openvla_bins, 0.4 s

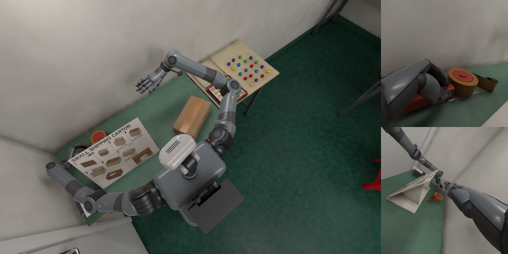R -209 -228 1060, -22 53 82, -83 34 -44, 28, tips 58 103 74, 33 143 96, 6 152 102, -22 144 97. L -681 143 1174, 63 -17 76, 45 88 -18, 11, tips 18 -33 124, 25 -58 122, 6 -65 125, -14 -61 120. Base. Camera 1968, -2 -40 -92

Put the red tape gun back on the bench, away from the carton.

128 128 128 128 128 128 75 128 128 128 128 128 128 128 128 128 128 128 128 128 129 128 126 127 129 37 126 141 132 128 128 127 128 118 132 128 126 128 128 128 128
